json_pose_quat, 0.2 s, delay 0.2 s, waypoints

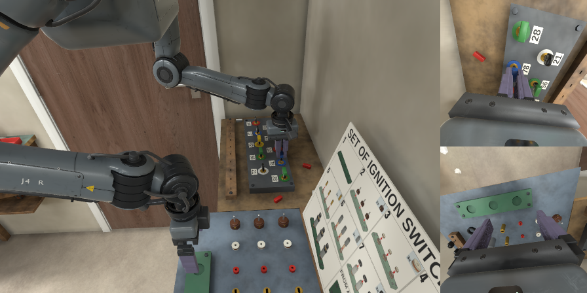R 90 -236 108, 0 0 -100, 0 100 0, 94. L 346 156 47, 1 1 -100, -100 0 -1, 11. Base. Camera 211 -603 652, -8 80 -59, 99 2 -10
{"right": {"position": [0.090, -0.236, 0.108], "rotation": [0.000, 0.000, -1.000, 0.000], "gripper": 0.094}, "left": {"position": [0.346, 0.156, 0.047], "rotation": [0.005, -0.706, 0.708, -0.001], "gripper": 0.011}, "base": [0.000, 0.000, 0.000]}

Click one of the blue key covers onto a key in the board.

{"right": {"position": [0.090, -0.237, 0.108]}, "left": {"position": [0.346, 0.156, 0.039], "rotation": [0.003, -0.711, 0.704, -0.002], "gripper": 0.022}, "base": [-0.001, 0.000, 0.000]}
